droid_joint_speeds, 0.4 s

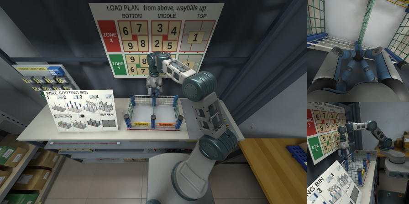R joints 43 -79 35 63 -1 80 -22, 559 172 1022, 1 1 -100, 51 86 2, 23, tips 0 -21 157, 21 0 157, 0 21 157, -22 0 157. Torso joints 584. Base. Camera 15 164 1553, 65 2 -76, 2 -100 0

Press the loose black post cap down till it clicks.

[-0.02, 0.01, -0.02, 0.00, 0.00, 0.02, 0.00, 0.85, 0.000, 0.000, 0.000, 0.000, 0.000, 0.000, 0.000, 0.000, 0.000, 0.000, 0.000, 0.000, -0.002, 0.000, 0.000, 0.000]
